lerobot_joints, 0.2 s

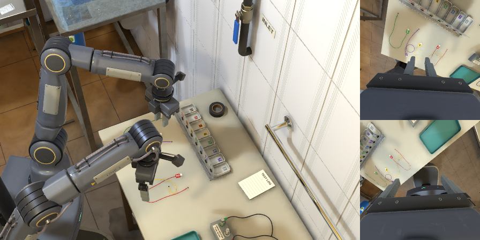R joints -46 41 -4 52 -12 101 43, 440 69 301, 0 0 -100, 0 -100 0, 110. L joints 9 9 0 88 -17 84 49, 410 343 209, -5 -6 -100, 83 -56 -1, 26. Torso joints 422. Camera 690 -678 1711, -12 56 -82, 98 19 -1
{"right_j1.pos": -46.4, "right_j2.pos": 40.8, "right_j3.pos": -3.7, "right_j4.pos": 52.5, "right_j5.pos": -12.3, "right_j6.pos": 100.6, "right_j7.pos": 42.5, "right_grip.pos": 100, "left_j1.pos": 9.4, "left_j2.pos": 9.1, "left_j3.pos": 0.5, "left_j4.pos": 87.8, "left_j5.pos": -16.9, "left_j6.pos": 83.7, "left_j7.pos": 49.4, "left_grip.pos": 23, "t1.pos": 422.3}

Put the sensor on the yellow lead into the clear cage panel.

{"right_j1.pos": -46.4, "right_j2.pos": 40.8, "right_j3.pos": -3.7, "right_j4.pos": 52.5, "right_j5.pos": -12.2, "right_j6.pos": 100.6, "right_j7.pos": 42.5, "right_grip.pos": 100, "left_j1.pos": 5.3, "left_j2.pos": 12.1, "left_j3.pos": -0.1, "left_j4.pos": 93.0, "left_j5.pos": -14.3, "left_j6.pos": 75.6, "left_j7.pos": 76.8, "left_grip.pos": 23, "t1.pos": 422.3}
